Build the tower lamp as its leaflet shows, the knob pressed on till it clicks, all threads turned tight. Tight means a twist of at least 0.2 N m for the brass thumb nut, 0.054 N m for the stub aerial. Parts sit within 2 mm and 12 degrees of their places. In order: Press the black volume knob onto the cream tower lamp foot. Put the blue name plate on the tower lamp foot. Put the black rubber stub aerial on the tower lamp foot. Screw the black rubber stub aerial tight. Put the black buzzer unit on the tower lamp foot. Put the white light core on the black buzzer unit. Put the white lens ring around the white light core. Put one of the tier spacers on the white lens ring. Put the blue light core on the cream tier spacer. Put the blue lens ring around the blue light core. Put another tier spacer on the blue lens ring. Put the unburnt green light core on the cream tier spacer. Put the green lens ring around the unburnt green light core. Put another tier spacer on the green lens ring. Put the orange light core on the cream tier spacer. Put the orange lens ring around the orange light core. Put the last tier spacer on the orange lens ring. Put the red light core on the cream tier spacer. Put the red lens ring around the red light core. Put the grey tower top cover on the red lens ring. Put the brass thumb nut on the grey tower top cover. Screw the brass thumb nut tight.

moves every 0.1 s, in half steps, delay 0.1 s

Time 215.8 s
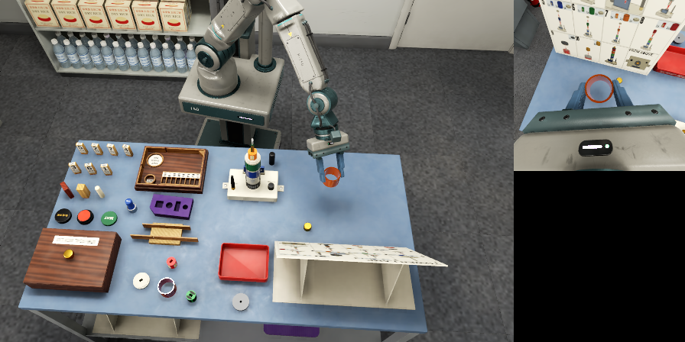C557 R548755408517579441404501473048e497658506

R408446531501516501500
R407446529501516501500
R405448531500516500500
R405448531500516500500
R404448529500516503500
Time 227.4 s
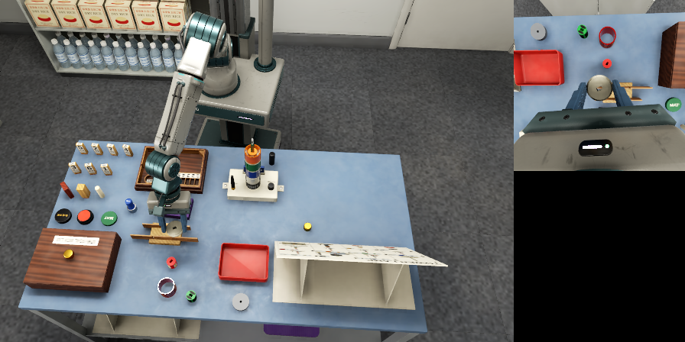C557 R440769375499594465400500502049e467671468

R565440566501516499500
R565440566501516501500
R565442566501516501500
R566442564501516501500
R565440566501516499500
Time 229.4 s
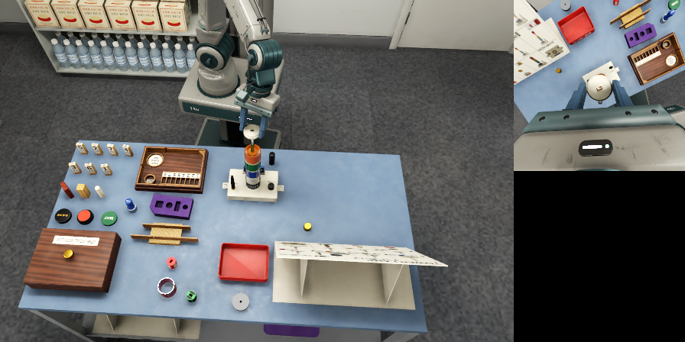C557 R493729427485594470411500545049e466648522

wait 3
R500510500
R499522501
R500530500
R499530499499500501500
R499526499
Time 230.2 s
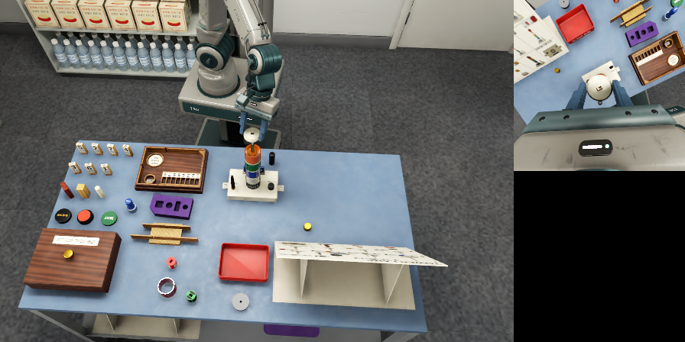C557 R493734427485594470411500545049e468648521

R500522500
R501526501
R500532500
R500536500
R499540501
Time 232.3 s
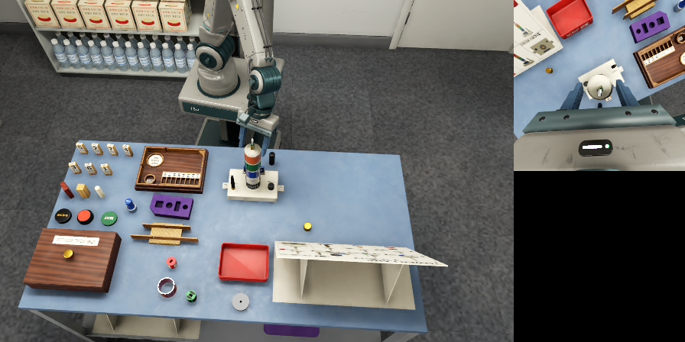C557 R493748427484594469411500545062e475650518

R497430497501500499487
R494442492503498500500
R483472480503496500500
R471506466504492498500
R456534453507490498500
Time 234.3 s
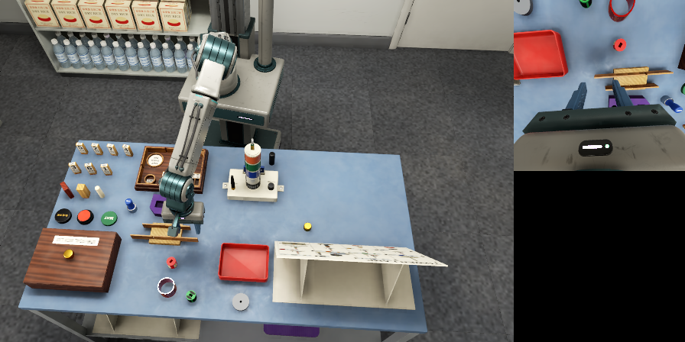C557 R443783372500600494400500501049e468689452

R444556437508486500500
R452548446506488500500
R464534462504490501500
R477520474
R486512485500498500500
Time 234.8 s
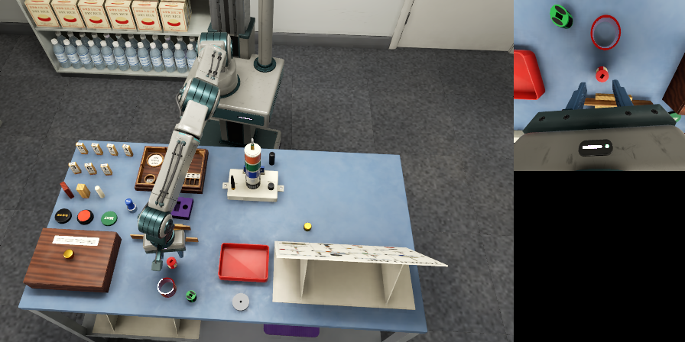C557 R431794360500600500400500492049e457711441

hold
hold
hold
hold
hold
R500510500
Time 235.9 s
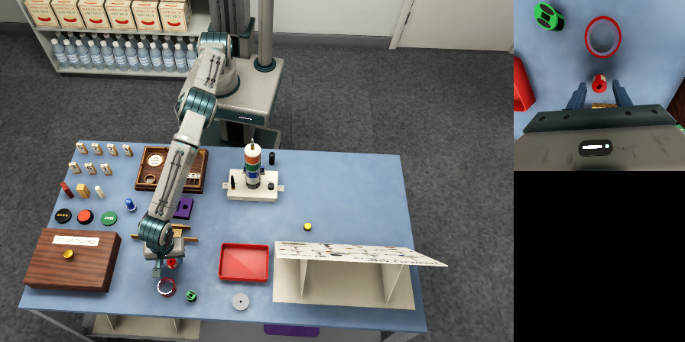C557 R431804359500600500400500491049e456717439

R500512500
hold
R500504500
R500500500500500500460
R500500500500500500460
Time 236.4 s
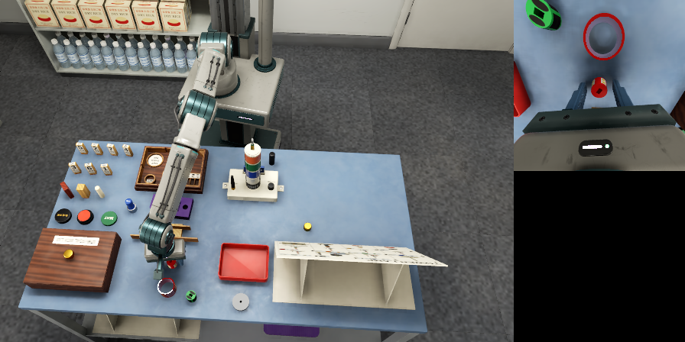C557 R431805359500600500400500491043e456718439

R500500500500500500460
R500500500500500500490
R500500500500500500490
R500500500500500500490
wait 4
R500486500
R501470501500502500500
R509444511500506500500
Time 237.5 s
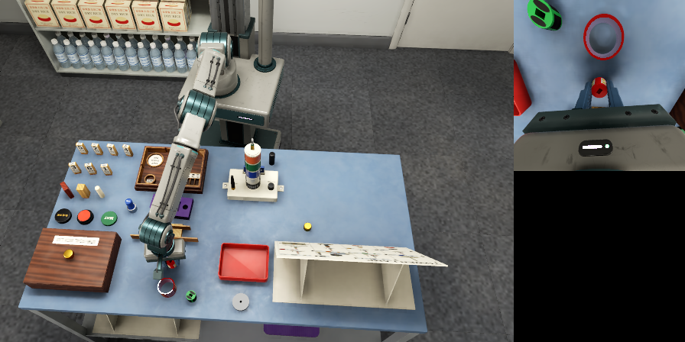C557 R431803359500600500400500491027e456716439

R520428523500510500500
R535418539500518500500
R547422553501524501500e556408542
R554422562501528501500e561408552
R556422563501528501500e556414558
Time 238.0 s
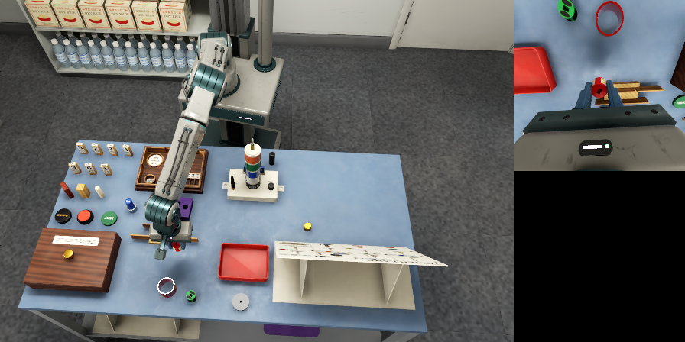C557 R440784369500600500400500508027e467695448

R555422565501530499500e547420561
R554422562501530499500
R556424563503530500500
R557424565501528501500
R559428566500528500500
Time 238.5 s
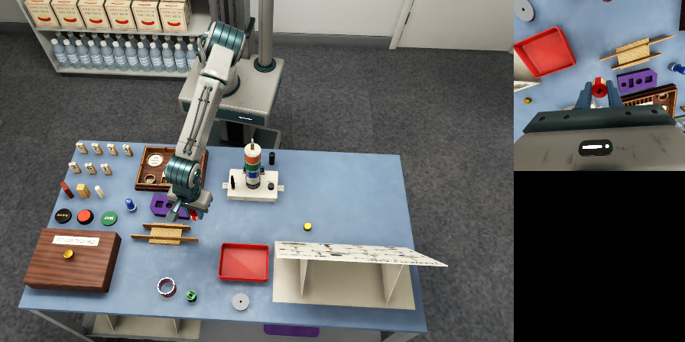C557 R455764385500600500406500533027e478676465

R559430569500530500500
R559434569503530500500
R562436569503530500500
R563438570503528500500
R564440573500528500500
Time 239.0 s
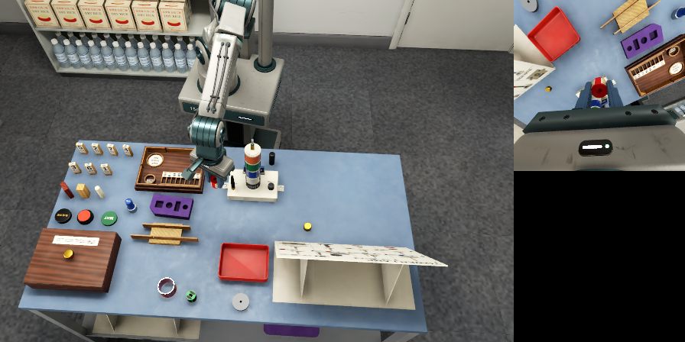C557 R471747403500600500417500557027e483662486

R565444574500528500500e503460583
R565446574500528500500
R565450571503528500500
R559452566503526500500
R547460555500522500500
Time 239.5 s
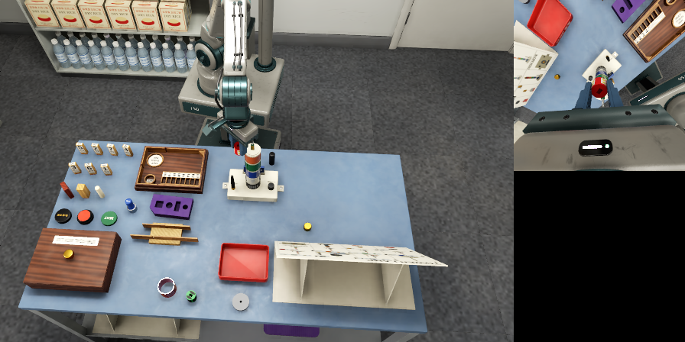C557 R487733421500600500434500575027e481653506

R536470543500516500500
R524482530501512499500
R518488516
R509494508500504500500
R503496503
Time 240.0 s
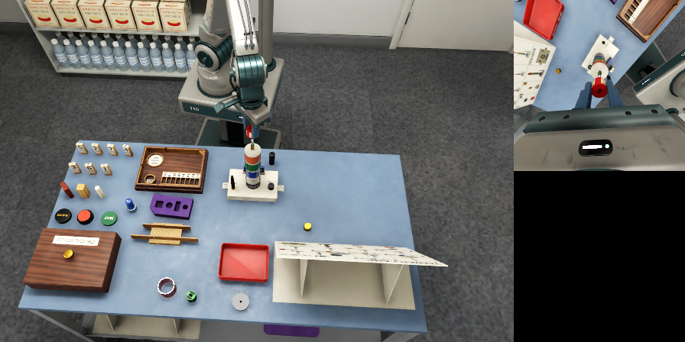C557 R494729428500600500441500581027e477651513

hold
hold
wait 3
R500510500
R500522503
R499530501
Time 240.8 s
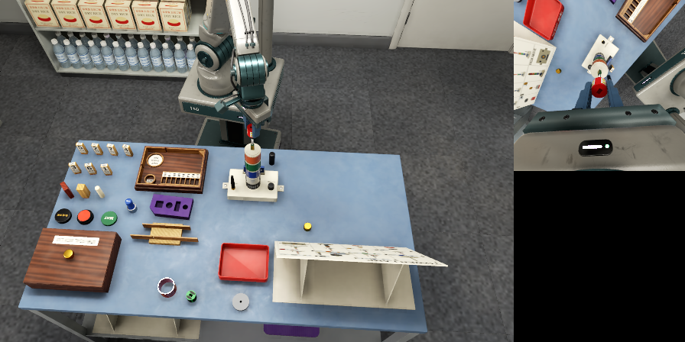C557 R494730428500600500442500581027e477651512

R499530501
R500526500
R500524500
R500530500
R500536500
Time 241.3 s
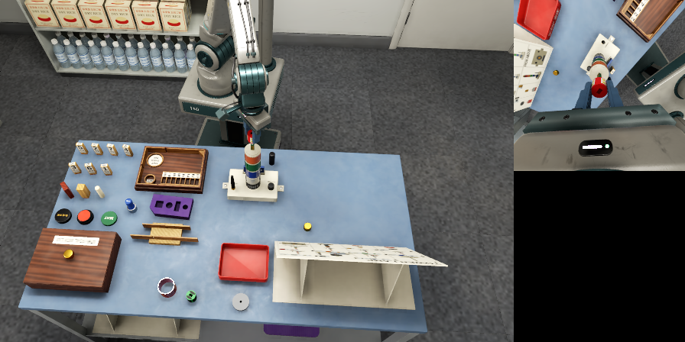C557 R494737428500600500442500581027e479651511

R500542500
R500540500
R500532500
R500522500
R499514501
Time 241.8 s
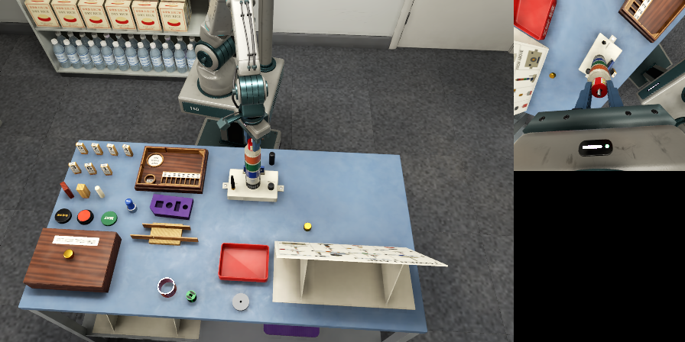C557 R494746428500600500442500581027e482653508

hold
R500502500
hold
hold
R500502500500500500513
hold
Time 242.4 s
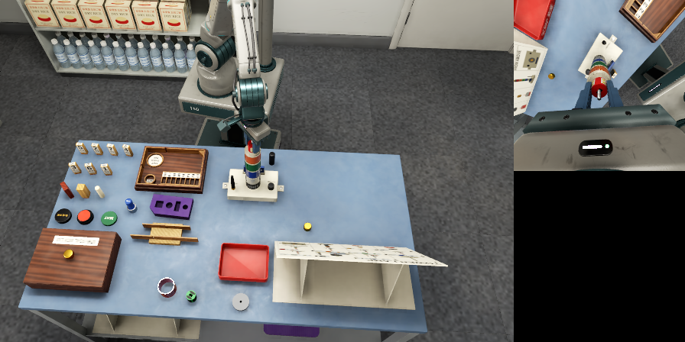C557 R494748428500600500442500581036e482653508

hold
hold
R500492500
R500478500
R499460499
R499442499e489494515
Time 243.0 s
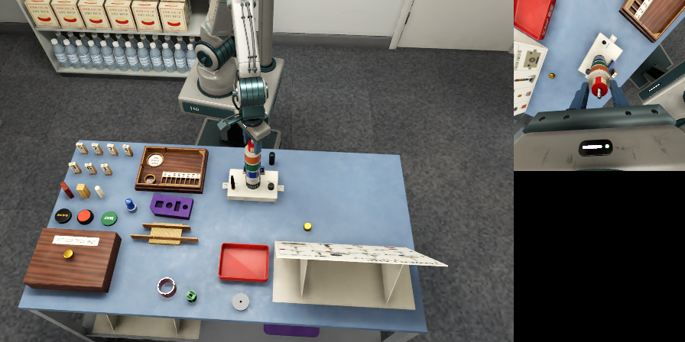C557 R494745428500600500442500581040e480652509

R494446492500496503530
R486470480499490504500
R472502462495484506500
R462526447493476507500
R454542435491470510500
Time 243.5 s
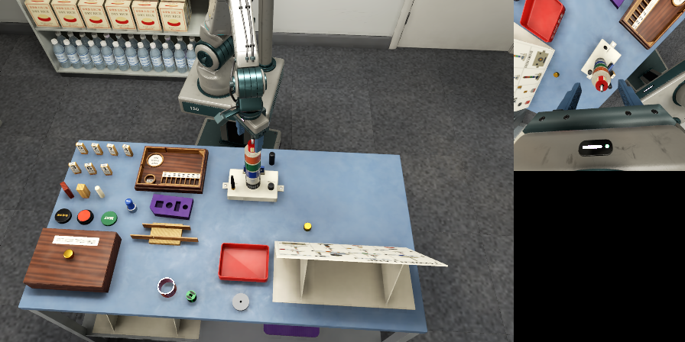C557 R490738423497600497435500576070e482653507

R448548424488466511500
R442550418485466511500
R440552417485464511500
R443552417484464509500
R443552417485464508500
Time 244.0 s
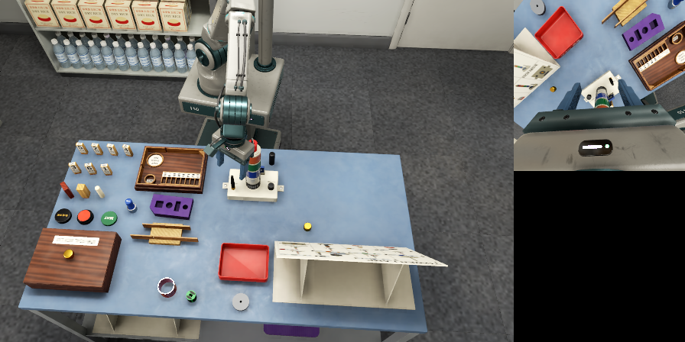C557 R476751403490598485415499553070e486659492

R442550418483464507500
R443552417482464505500
R444552415482462505500
R443550417480462504500
R443550417480464504500
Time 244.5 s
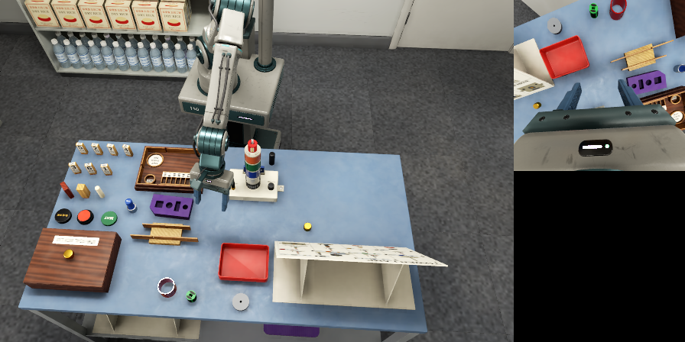C557 R461764382492595469403500523070e478667475

R443550417480464501500
R446552417482464500500e419544438
R444550415480464498500e407550441
R446550417480462498500
R446550417481462497500
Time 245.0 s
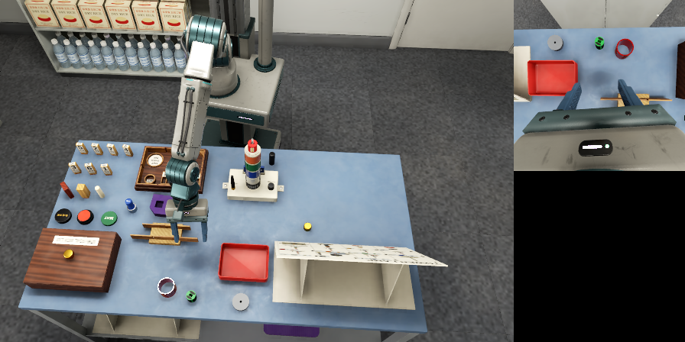C557 R446777361504588454400500491070e457679459

R446548419483464495500
R452544425484468494500
R458538433484472494500
R466532445487476494500
R474522460490482496500
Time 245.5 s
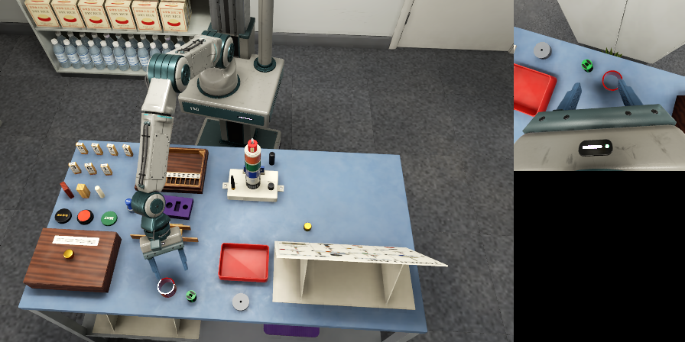C557 R433789342521581446407500463070e433701450

R484512475494488497500
R494506486496494499500
hold
hold
hold
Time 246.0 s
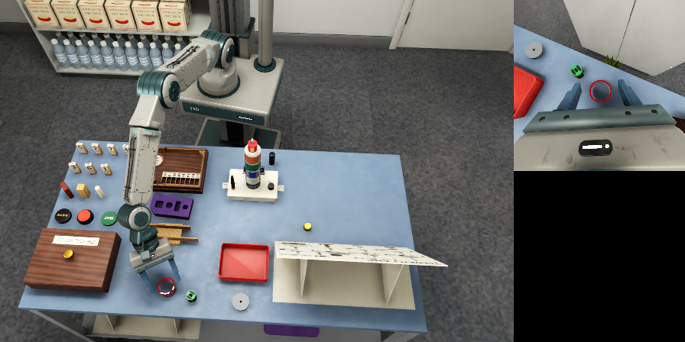C557 R430792338527579445410500456070e430707448

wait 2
R500512500
R500524500
R499538499
R499542499
R500538500
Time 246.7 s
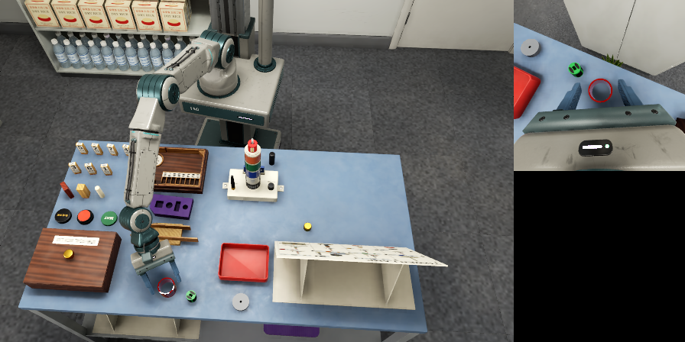C557 R430797338527579445410500456070e429711447

R501526501
R500512500
R500506500
hold
hold
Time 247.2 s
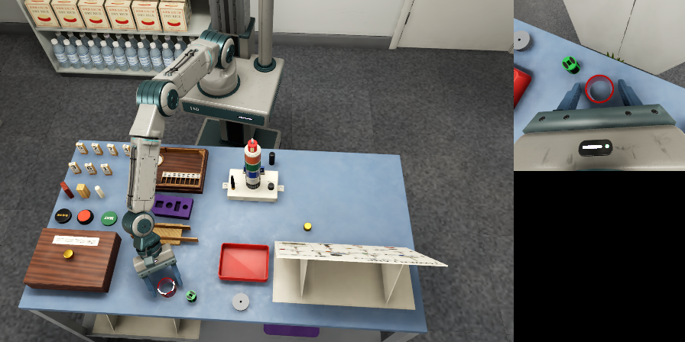C557 R430802338527579445410500456070e428713446

R500500500500500500460
R500500500500500500460
R500500500500500500460
R500500500500500500490
R500500500500500500490
R500500500500500500490
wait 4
R500488500
R501472501
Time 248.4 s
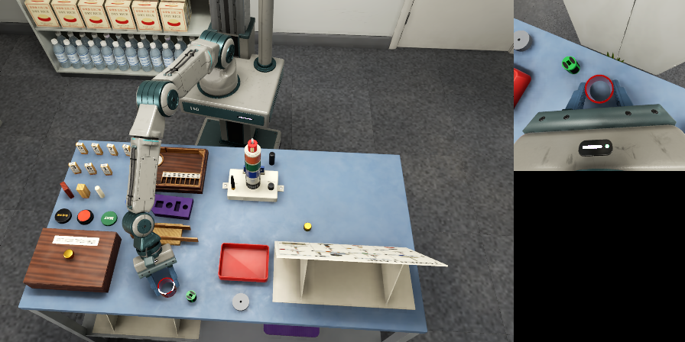C557 R430803338527579445410500456049e428713446

R508446512
R516430525500498500500
R529420542500496500500
R542426559
R549428568501494499500
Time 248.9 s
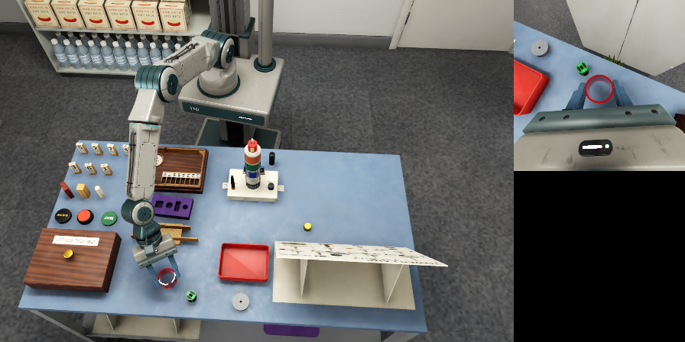C557 R435787344527579445411499455049e430695454

R549430571501494499500
R549432571501494499500
R552434574500494500500e529422561
R552436574501494501500e532426563
R554438575501494501500e531432565
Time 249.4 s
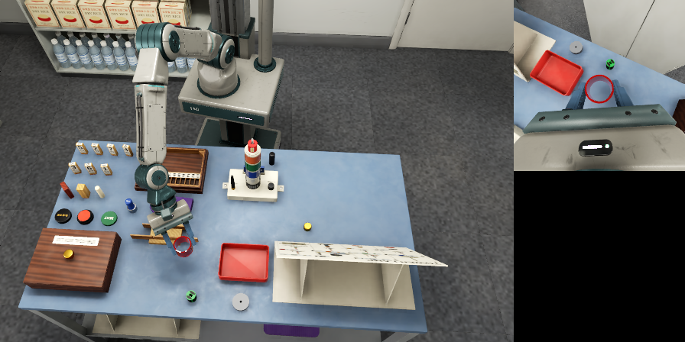C557 R448770362530578446413500451049e435674470

R552440574501494499500e528438568
R552442576501494499500
R554442578501494499500
R557444578500494500500
R557446578500494500500
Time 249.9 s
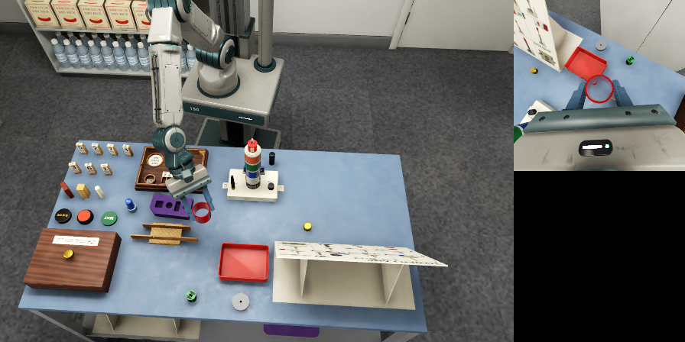C557 R462754381533579448415500447049e443659488

R554448578500494500500
R555448579503494500500
R555448579503494500500
R558450579500494500500
R555450579500494500500
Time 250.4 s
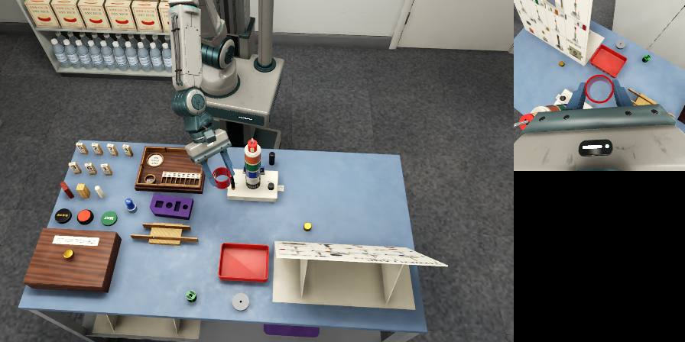C557 R476741401535579449418500443049e455650510

R555448579
R555450576501494499500
R552454571
R546462563500494500500
R535484550
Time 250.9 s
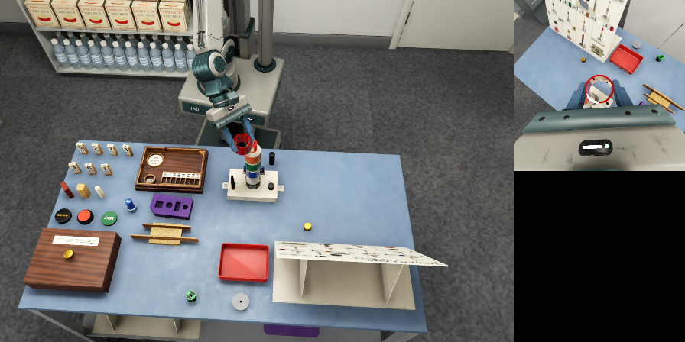C557 R490728421537579451420500440049e467648533

R525508535
R512534516
R503550505
R500560500
R500558500
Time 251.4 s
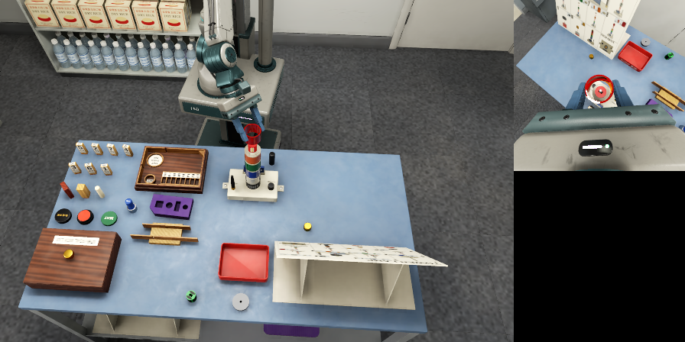C557 R495735427538579451421500439049e467648533

R500542500
R499526501
R499512501
R500506500
hold
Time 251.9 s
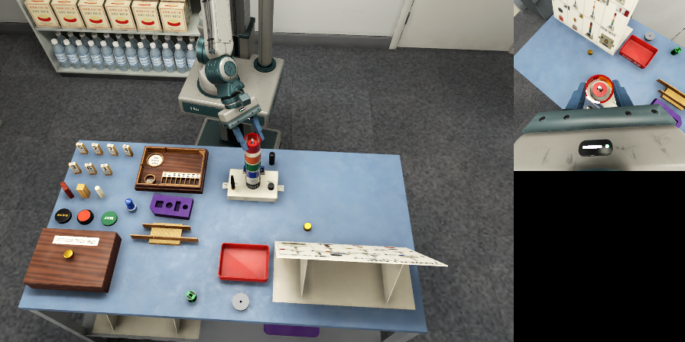C557 R495743427538579451421500439049e465648529

hold
hold
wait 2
R496504504491498492500
R493508507484498485500
R493508505487500488500
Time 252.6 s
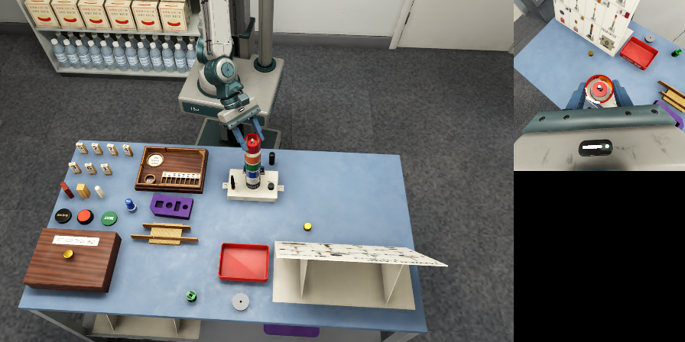C557 R494744428542574447421500438049e464648529

R497506500
R504504496
R505502494503500503500
R505502494506500505500
R504504496509500508500
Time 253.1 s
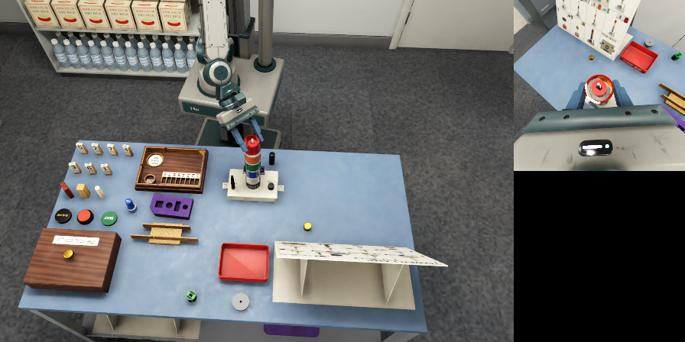C557 R495745427542574447421500438049e464648528

R501504499509500508500
R499504501509500508500
R499504501
hold
hold
